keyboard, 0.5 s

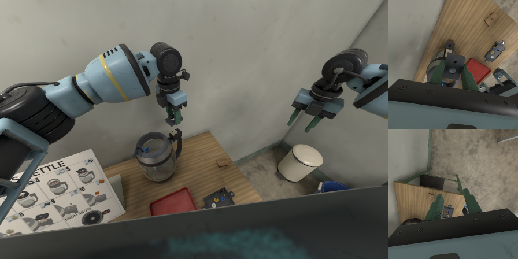R 382 340 351, 1 100 0, 79 -1 -62, 46. L -76 336 385, 0 100 0, 68 0 -74, 36. Base. Camera 641, 0 72 70, 100 0 0

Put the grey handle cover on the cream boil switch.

L> a2 f17 w10 x35
